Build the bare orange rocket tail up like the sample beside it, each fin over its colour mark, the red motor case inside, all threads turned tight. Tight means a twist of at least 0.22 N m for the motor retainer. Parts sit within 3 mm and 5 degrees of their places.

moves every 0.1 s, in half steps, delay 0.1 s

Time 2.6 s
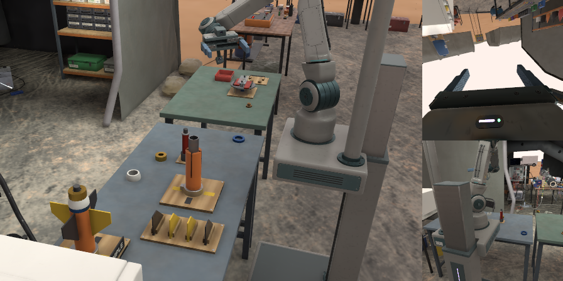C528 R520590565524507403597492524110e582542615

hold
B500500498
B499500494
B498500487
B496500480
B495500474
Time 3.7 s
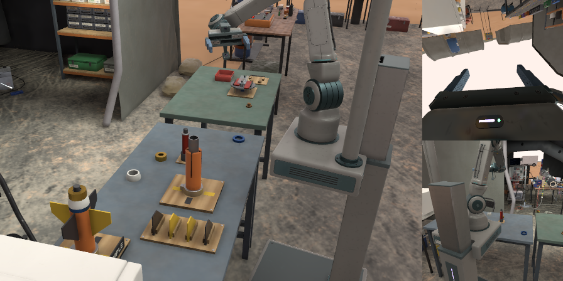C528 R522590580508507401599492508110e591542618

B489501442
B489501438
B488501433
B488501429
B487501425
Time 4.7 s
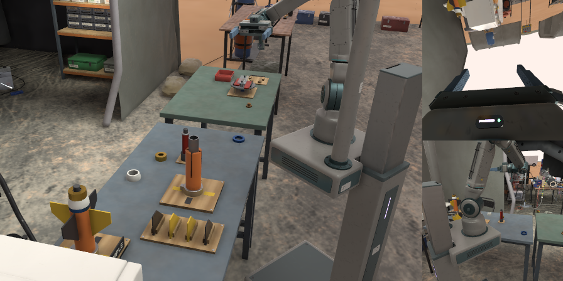C528 R540590619461507408592492461110e617542621

B484502409
B483502408
B483502408
B483502409
B484502408
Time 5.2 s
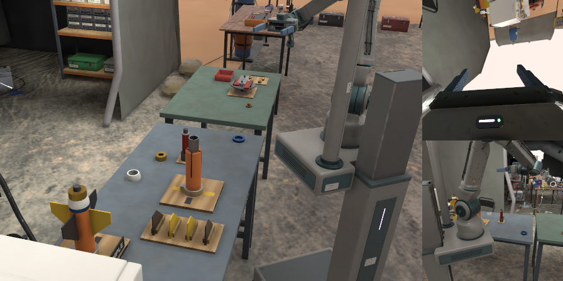C528 R561590638434507425574492434110e635542616

B484502409
B484502410
B484502412
B485502413
B485502416
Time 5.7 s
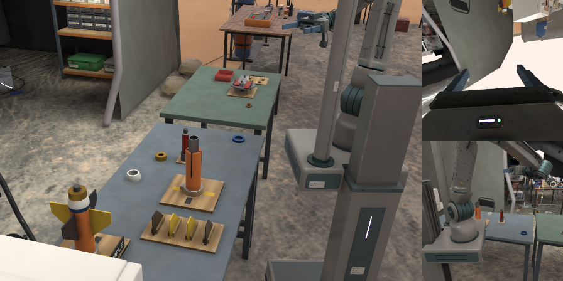C528 R587590650414507450550492414110e650542605

B485502419
B486502422
B487502424
B487502428
B488502431
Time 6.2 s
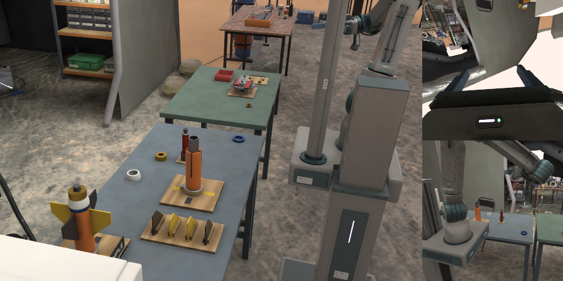C528 R612590653403507476523492403110e660542592

B489501437
B490501441
R499500502 B490501445
B491501449
B492501454
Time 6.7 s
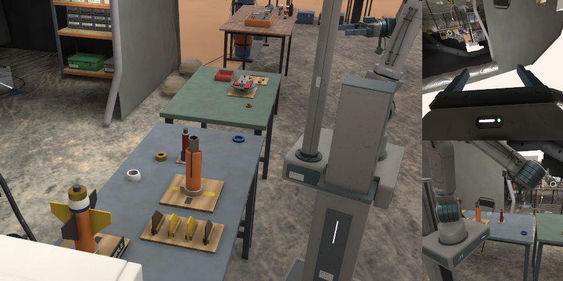C528 R631590650400507498502492400110e665542579

B493501460
B494501466
B495501472
B497501477
B498501483
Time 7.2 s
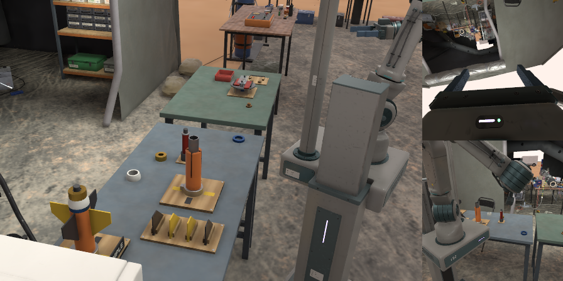C528 R642590646401507510489492401110e667542572

R497500501 B499501489
B498501495
B493501506
B483501520
B471500540
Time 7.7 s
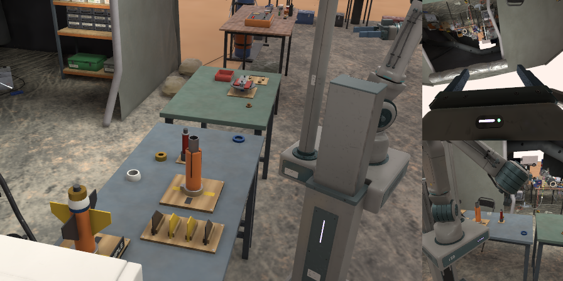C528 R643590645401507513487492401110e666542569

B459498561
R495498497 B450497576
R495498497 B443495583
B438494587
R498500499 B436494589
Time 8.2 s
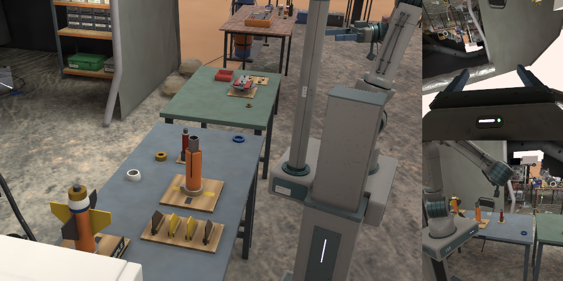C528 R610590626400507493506492401110e650542558

R498500499 B438494583
B443494577
B449495568
R503500502 B458496554
B469497537
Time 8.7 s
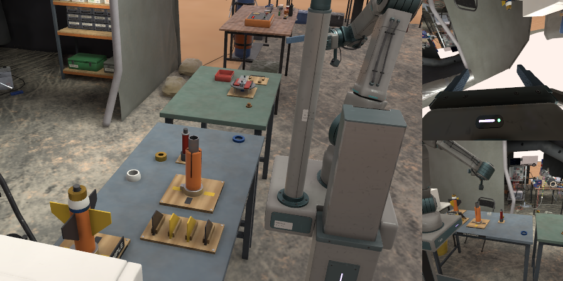C528 R574590593406507467532492406110e630542538

B482497522
hold
R504502505
hold
hold
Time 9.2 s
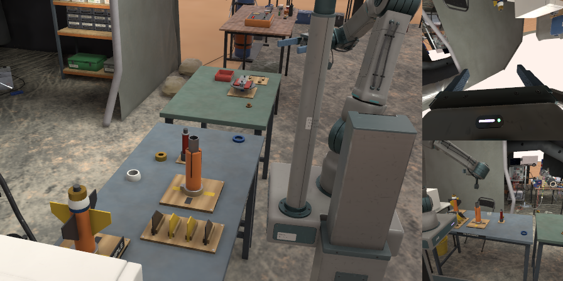C528 R568590585408507462537492408110e626542531

hold
hold
hold
hold
R492508493503494499500 B500500500
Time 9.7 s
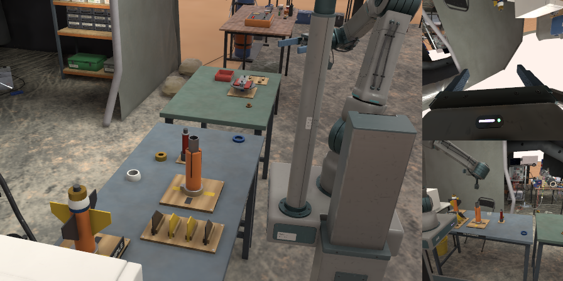C528 R569590585408507462538492408110e626542531

R482520488506486497500
R464536475511474492500
R450552463518464489500
R440564451521452487500
R439570445526446487490
